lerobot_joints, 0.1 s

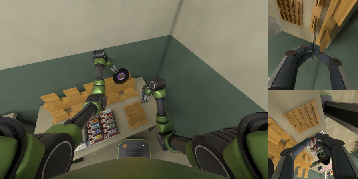R joints -12 5 126 10 -102 -160, 441 -79 324, -25 28 -93, -97 -8 24, 12, tips 0 -15 145, 12 14 147, -12 14 147. L joints 1 40 76 7 -84 -141, 730 155 358, -4 -50 -87, 85 43 -29, 0, tips 0 7 145, 12 -7 146, -12 -7 147. Torso joints 823. Base. Camera 107 -1 974, 56 -1 -83, -2 -100 0
{"right_j1.pos": -12.0, "right_j2.pos": 4.9, "right_j3.pos": 126.2, "right_j4.pos": 10.1, "right_j5.pos": -102.1, "right_j6.pos": -160.0, "right_grip.pos": 9, "right_thumb_x.pos": 0.0, "right_thumb_y.pos": -14.8, "right_thumb_z.pos": 145.3, "right_index_x.pos": 11.5, "right_index_y.pos": 13.6, "right_index_z.pos": 147.1, "right_middle_x.pos": -11.5, "right_middle_y.pos": 14.0, "right_middle_z.pos": 146.9, "left_j1.pos": 1.4, "left_j2.pos": 40.0, "left_j3.pos": 75.7, "left_j4.pos": 6.7, "left_j5.pos": -84.4, "left_j6.pos": -140.9, "left_grip.pos": 0, "left_thumb_x.pos": 0.0, "left_thumb_y.pos": 6.5, "left_thumb_z.pos": 144.9, "left_index_x.pos": 11.5, "left_index_y.pos": -6.9, "left_index_z.pos": 146.2, "left_middle_x.pos": -11.5, "left_middle_y.pos": -6.6, "left_middle_z.pos": 146.9, "t1.pos": 822.7, "forward.pos": 0.0, "left.pos": 0.0, "turn_left.pos": 0.0}

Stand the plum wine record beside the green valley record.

{"right_j1.pos": -12.0, "right_j2.pos": 4.9, "right_j3.pos": 126.1, "right_j4.pos": 10.0, "right_j5.pos": -102.0, "right_j6.pos": -160.0, "right_grip.pos": 9, "right_thumb_x.pos": 0.0, "right_thumb_y.pos": -14.0, "right_thumb_z.pos": 145.3, "right_index_x.pos": 11.5, "right_index_y.pos": 13.2, "right_index_z.pos": 147.1, "right_middle_x.pos": -11.5, "right_middle_y.pos": 13.6, "right_middle_z.pos": 146.9, "left_j1.pos": 5.1, "left_j2.pos": 30.5, "left_j3.pos": 91.3, "left_j4.pos": 5.4, "left_j5.pos": -92.2, "left_j6.pos": -136.2, "left_grip.pos": 0, "left_thumb_x.pos": 0.0, "left_thumb_y.pos": -11.6, "left_thumb_z.pos": 135.2, "left_index_x.pos": 11.5, "left_index_y.pos": 6.9, "left_index_z.pos": 139.5, "left_middle_x.pos": -11.5, "left_middle_y.pos": 8.7, "left_middle_z.pos": 139.5, "t1.pos": 822.8, "forward.pos": 0.0, "left.pos": 0.0, "turn_left.pos": 0.0}
